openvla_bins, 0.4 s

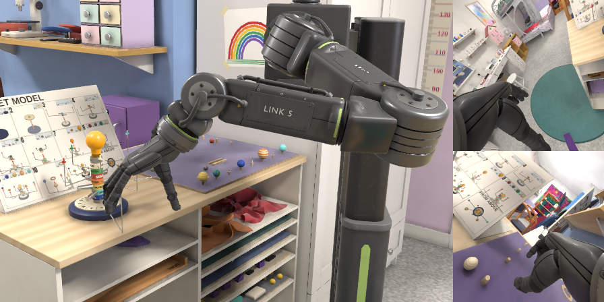R -211 -24 1717, -31 88 36, -87 -42 27, 26, tips 13 13 104, 13 65 105, 5 37 62, -8 34 55, -18 33 50. L -129 84 831, -2 96 27, 100 1 4, 81, tips 13 10 103, 18 -89 104, 3 -90 105, -11 -90 102, -24 -88 86. Base. Camera 525, 2 -96 -27

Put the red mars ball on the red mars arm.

150 128 175 120 183 123 46 128 132 128 129 123 128 128 128 128 128 128 128 128 128 128 128 128 128 128 128 128 255 128 128 128 128 128 128 128 128 128 128 128 128 128 128 128 128 128 128
